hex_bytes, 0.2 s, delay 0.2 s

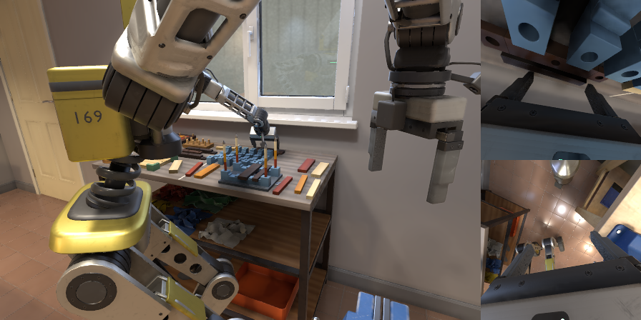R 235 171 389, 0 100 0, 21 0 -98, 110. L 108 379 1283, 18 77 62, -96 0 29, 100. Base. Camera 402, -1 33 94, 100 4 0

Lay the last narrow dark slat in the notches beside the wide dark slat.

8008008008008008000008317337DB800800800163800800800
